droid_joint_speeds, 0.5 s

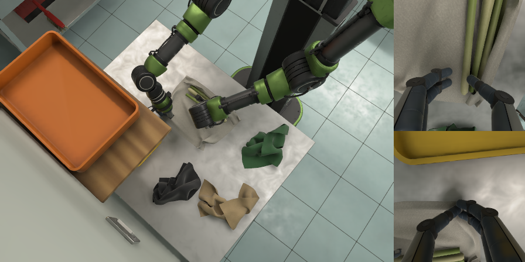R joints 6 7 64 39 -78 73, 471 -198 842, 0 -3 -100, 0 -100 3, 0, tips 0 -6 145, 12 3 146, -12 4 147. L joints -35 15 52 26 -103 35, 351 -32 846, -7 -1 -100, -100 -4 7, 26, tips 0 22 145, 12 -21 147, -12 -21 147. Torso joints 842. Base. Camera 729 210 2141, -21 -19 -96, -66 75 0

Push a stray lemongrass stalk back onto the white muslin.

[0.00, 0.00, 0.00, 0.00, 0.00, 0.00, 1.00, 0.000, 0.000, 0.000, 0.000, 0.000, 0.000, 0.000, 0.000, 0.000, 0.02, 0.05, -0.08, -0.01, 0.02, -0.03, 0.80, 0.000, 0.000, 0.000, 0.000, 0.000, 0.000, 0.000, 0.000, 0.000, 0.000, 0.000, 0.000, 0.000]
